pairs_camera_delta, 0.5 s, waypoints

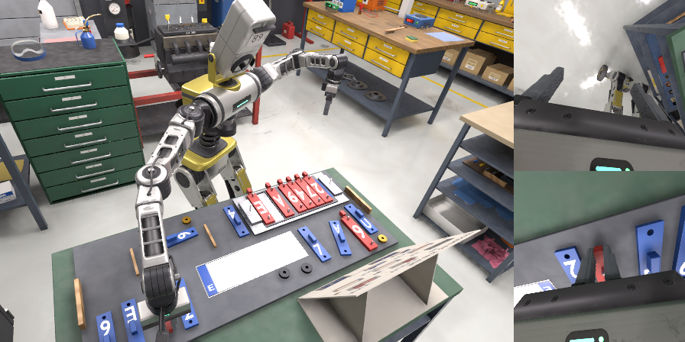R -221 392 802, -7 77 64, -90 22 -37, 14. L 326 -295 1463, -7 77 63, -32 58 -75, 110. Base. Camera 860, 7 -77 -63

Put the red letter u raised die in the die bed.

R: position x=+14 y=-56 z=-17 rotation rx=+0.1 ry=-3.0 rz=-2.5 grip=-14 | base forward=+0 left=+0 turn_left=+0.0
